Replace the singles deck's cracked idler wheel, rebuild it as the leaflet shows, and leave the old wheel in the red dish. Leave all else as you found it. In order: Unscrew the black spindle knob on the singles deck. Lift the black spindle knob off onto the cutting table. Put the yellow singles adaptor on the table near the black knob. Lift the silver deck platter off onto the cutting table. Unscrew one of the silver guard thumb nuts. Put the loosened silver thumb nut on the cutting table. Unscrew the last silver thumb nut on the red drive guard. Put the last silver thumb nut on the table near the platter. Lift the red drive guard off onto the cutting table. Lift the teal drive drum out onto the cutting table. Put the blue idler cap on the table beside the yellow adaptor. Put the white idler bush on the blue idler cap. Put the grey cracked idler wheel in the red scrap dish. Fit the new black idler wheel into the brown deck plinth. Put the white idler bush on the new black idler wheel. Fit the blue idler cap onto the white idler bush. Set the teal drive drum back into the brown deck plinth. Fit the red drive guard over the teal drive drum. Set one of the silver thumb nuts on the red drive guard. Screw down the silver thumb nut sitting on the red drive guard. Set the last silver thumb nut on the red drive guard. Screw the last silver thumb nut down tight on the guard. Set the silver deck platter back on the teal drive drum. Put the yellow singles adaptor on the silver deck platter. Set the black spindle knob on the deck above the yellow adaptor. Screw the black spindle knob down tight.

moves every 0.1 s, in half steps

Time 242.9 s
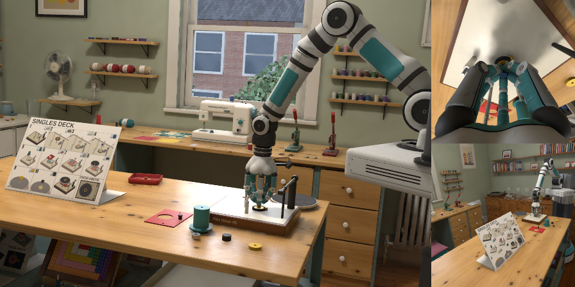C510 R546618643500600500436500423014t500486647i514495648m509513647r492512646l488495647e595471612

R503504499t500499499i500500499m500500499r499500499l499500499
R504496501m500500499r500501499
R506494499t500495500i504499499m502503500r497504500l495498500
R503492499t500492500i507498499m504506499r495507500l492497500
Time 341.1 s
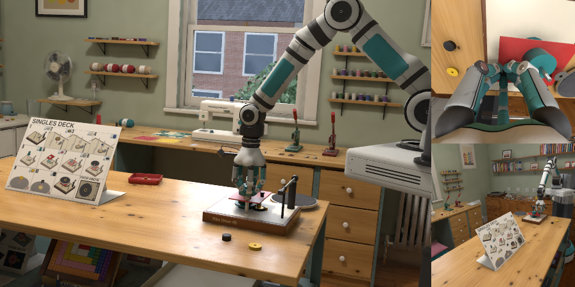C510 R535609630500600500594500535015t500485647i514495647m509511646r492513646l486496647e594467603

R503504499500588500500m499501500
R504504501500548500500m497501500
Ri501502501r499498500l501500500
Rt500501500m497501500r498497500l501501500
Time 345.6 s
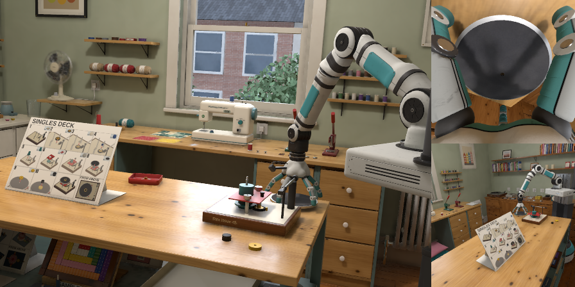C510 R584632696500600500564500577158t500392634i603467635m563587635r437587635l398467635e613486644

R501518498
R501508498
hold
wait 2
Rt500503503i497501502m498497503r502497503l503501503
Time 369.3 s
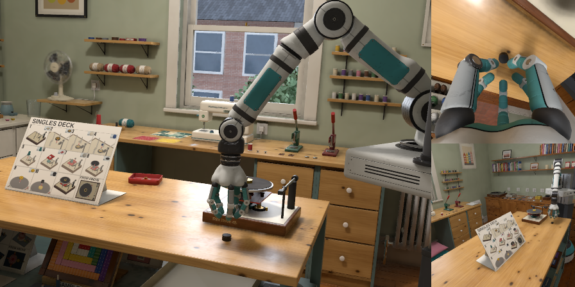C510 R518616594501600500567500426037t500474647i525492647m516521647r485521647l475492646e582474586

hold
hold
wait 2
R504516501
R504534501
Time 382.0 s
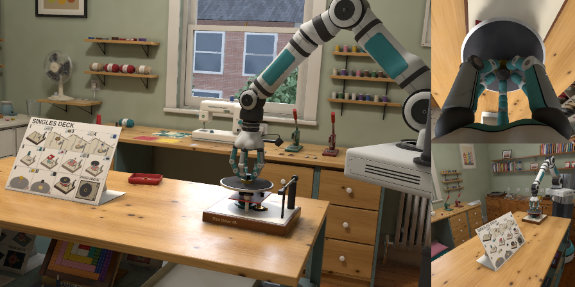C510 R535598647500600500417500445033t500476647i523493646m514520647r486520646l477493647e599465608

R503498499500394500500
R503498499500392500500
R503498499500392500500
R503496499500394500500
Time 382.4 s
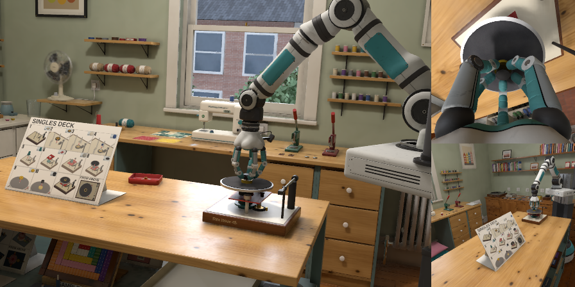C510 R535598647500600500481500402033t500476647i523493646m514520647r486520646l477493647e599465608

R503496499500394500500
R502498501500394500500
R502498501500392500500
R503498499500410500500
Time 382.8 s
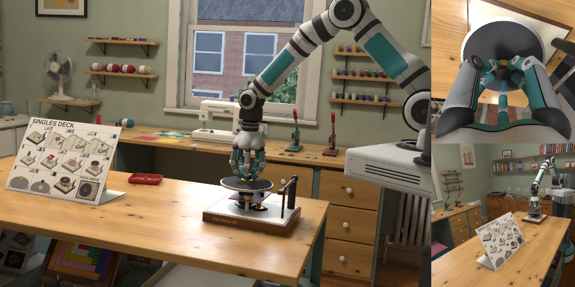C510 R535598647501600500549500413033t500476647i523493646m514520647r486520646l477493647e598466608

R503498499501450503500
hold
hold
Rt500502500m499499500r501500500l502500500
Rt500505500i497501501m497496500r503497500l505501500
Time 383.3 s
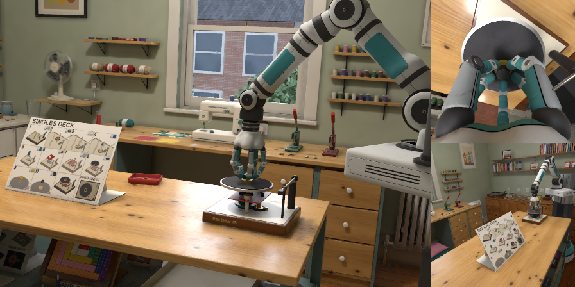C510 R535598647499600500566500425032t500476647i523493646m514520647r486520646l477493647e599465608

Rt500506500i496501501r503496500l505501500
Rt500505500i496501500m497496500l506502500
Rt500502499i498501499m499498499r501499499l502501499
Rt500506497i492503496m495493496r504494496l509503496
Rt500510494i487504493m491488492r508489493l514505492
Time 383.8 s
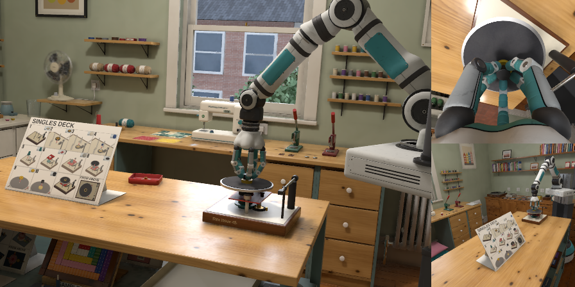C510 R535598647499600500566500425025t500481647i519494647m512517647r488517646l481494647e599465608

Rt500509495i488504494m492489493r507490494l513504493
R503498499500502500500i489503494l512504493
R503496499500536500500
R503496499500578500500
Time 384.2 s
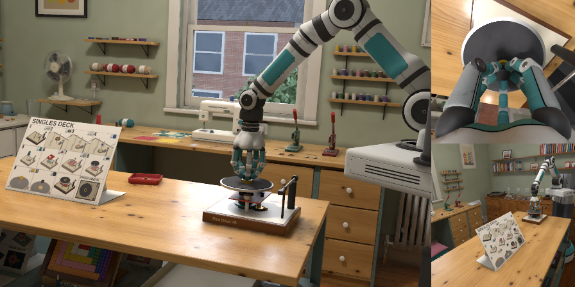C510 R535598647500600500551500414023t500481646i519494646m513516646r489517646l481494647e599465608

R503496499500600500500m492491494
R503496499500606500500t500509496i489504494m490490493r507489494l514503493
R503496499500608500500t500511494i486505492m489488491r508487492l516504491
R503496499500608500500i485506492m488487491l517504491
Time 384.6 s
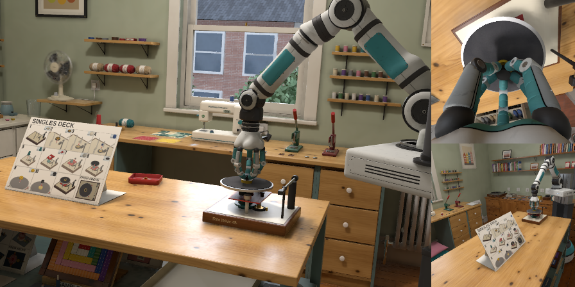C510 R535598647500600500476500403023t500481646i519494646m512516646r489516646l481494646e599465608

R503496499500606500500
R503496499500606500500
R503496499500608500500
R503496499500608500500
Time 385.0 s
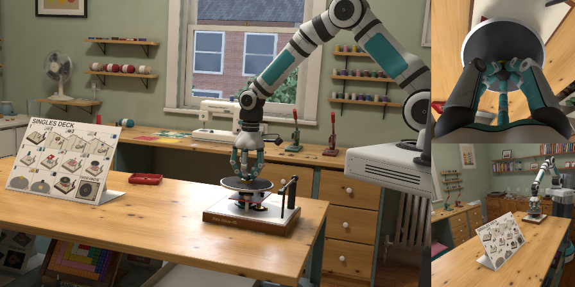C510 R535598647500600500419500441023t500482646i519494646m512516646r489516646l482494646e598465608

R503496499500608500500
R503496499499606502500
R503496499499606502500
R502496501500608500500i486505492m488488491l517504490
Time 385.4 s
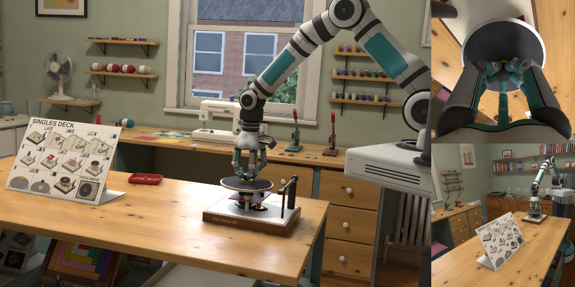C510 R535598647500600500403500526023t500481646i519494646m512516646r489516646l482494647e599465608

R500496500500608500500
R502496501500608500500
R502496501500606500500
R502496501502606501500
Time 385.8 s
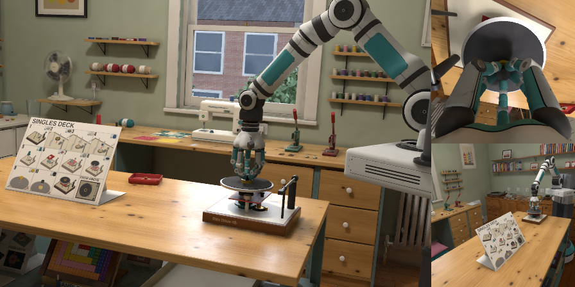C510 R535598647501600500451501587023t500481646i519494646m512516646r489516646l482494646e598466608

R502496501502608501500
R502496501500608500500
R502496501500608500500
R502496501500606500500
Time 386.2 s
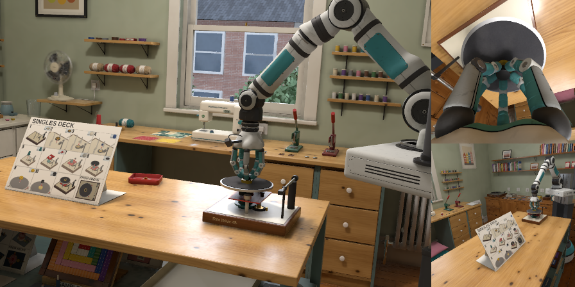C510 R535598647501600500528500596023t500481646i518494646m512516646r489516646l482494646e598466608

R502496501502606501500
R503496502502608501500
R504496501500608500500
R504496501500606500500
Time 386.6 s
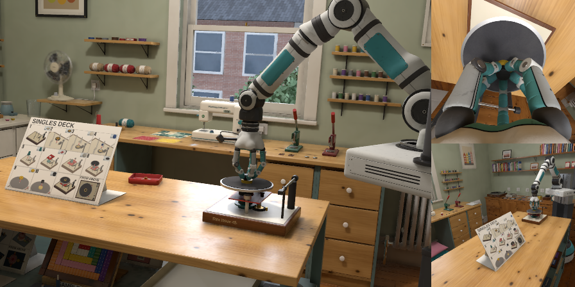C510 R535599647501600500588500547023t500481646i518494646m512516646r489516646l481493646e598466608

R504496501500606500500m487489491
R503496499502608501500
R503496499502594501500
R504496501500554500500
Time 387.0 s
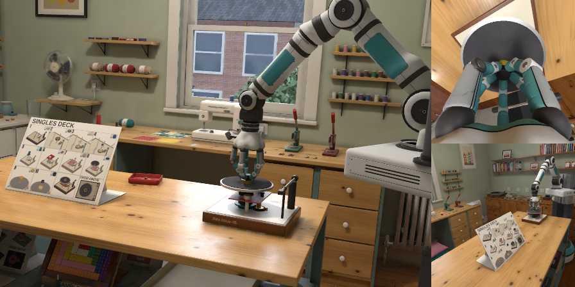C510 R535599647500600500598500478023t500481646i518494646m511516646r488516646l481493646e598466608

hold
R503496499500502500500t500510495i488504494m489490492r507489494l515505492
Rt500511494i487505493m489488491r508488493l517506491
Rt500509495i490503495m490490493r507490494l514505492
Rt500508496i491503496m491492494r506492495l512504493
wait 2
R506494499i491503495
hold
Rm491491494r506491495l513504493
